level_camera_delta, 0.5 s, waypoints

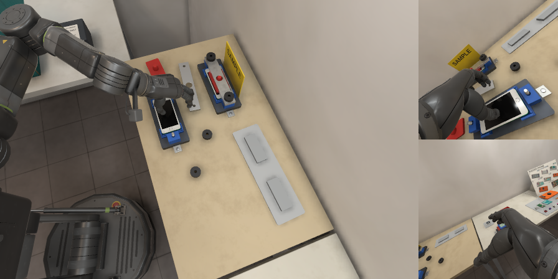R -126 361 -249, 35 60 72, 92 -7 -39, 96, tips 15 -12 123, 21 106 124, 4 106 125, -13 107 122, -28 104 102. L -85 619 350, 8 100 3, -93 9 -34, 66, tips 15 -6 125, 24 -87 125, 6 -87 125, -10 -41 66, -22 -39 59. Camera 1525, 3 93 37, 100 -3 0

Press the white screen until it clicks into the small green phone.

R500500500 L506500502501500498499t500500500i500500500m500500500l500500500
